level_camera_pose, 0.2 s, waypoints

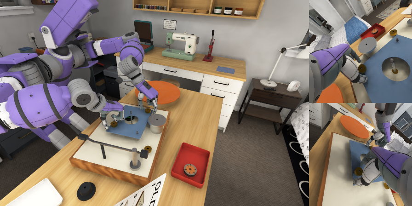R -156 455 510, 0 100 0, 71 0 71, 32, tips 15 14 125, 15 79 125, 6 44 74, -10 40 66. L -15 456 612, 0 100 0, -91 0 42, 32, tips 15 -14 124, 15 -79 125, 6 -43 74, -10 -41 66. Base. Camera 1423, 2 56 83, 100 -3 0
R461614378500600500571500571032t500500500i500500500m500500500r500500500 L496614403500600500409500542032t500500500i500500500m500500500r500500500 B500500500

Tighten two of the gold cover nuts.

Ri500499500 L496614403500600500409500542031t500498500i500502500
